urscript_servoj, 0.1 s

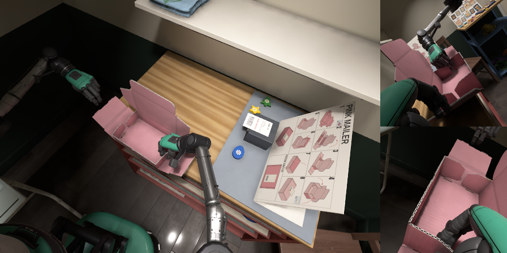R joints 98 62 -96 90 126 -64 -50, 506 -214 888, -18 8 -98, 32 95 1, 0, tips 16 39 124, 23 52 125, 8 52 125, -10 43 56, -20 38 63. L joints 85 24 -50 34 116 -101 -89, 608 159 952, -8 -39 -92, 19 90 -40, 34, tips 15 -22 124, 24 -71 125, 6 -72 125, -10 -40 66, -22 -39 59. Torso joints 207. Base. Camera 250 -365 1640, 49 12 -87, 33 -94 6
servoj([1.7142, 1.0737, -1.6682, 1.5725, 2.1909, -1.1231, -0.8706]) # right
rq_move(255) # right
set_thumb([0.016, 0.039, 0.124]) # right
set_index([0.023, 0.052, 0.125]) # right
set_middle([0.008, 0.052, 0.125]) # right
set_ring([-0.010, 0.043, 0.056]) # right
set_little([-0.020, 0.038, 0.063]) # right
servoj([1.4832, 0.4217, -0.8757, 0.5967, 2.0211, -1.7560, -1.5494]) # left
rq_move(164) # left
set_thumb([0.015, -0.022, 0.124]) # left
set_index([0.024, -0.071, 0.125]) # left
set_middle([0.006, -0.072, 0.125]) # left
set_ring([-0.010, -0.040, 0.066]) # left
set_little([-0.022, -0.039, 0.059]) # left
set_torso([0.207])
set_base([0.000, 0.000, 0.0000])

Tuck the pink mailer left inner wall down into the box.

servoj([1.7079, 1.0657, -1.6721, 1.5588, 2.1940, -1.1274, -0.8740]) # right
rq_move(253) # right
set_thumb([0.017, 0.059, 0.115]) # right
set_index([0.021, 0.043, 0.121]) # right
set_middle([0.005, 0.041, 0.120]) # right
set_ring([-0.011, 0.042, 0.057]) # right
set_little([-0.021, 0.038, 0.064]) # right
servoj([1.4769, 0.4081, -0.8739, 0.5668, 2.0197, -1.7571, -1.5685]) # left
rq_move(165) # left
set_middle([0.006, -0.071, 0.125]) # left
set_little([-0.021, -0.039, 0.059]) # left
set_base([0.000, 0.000, 0.0001])
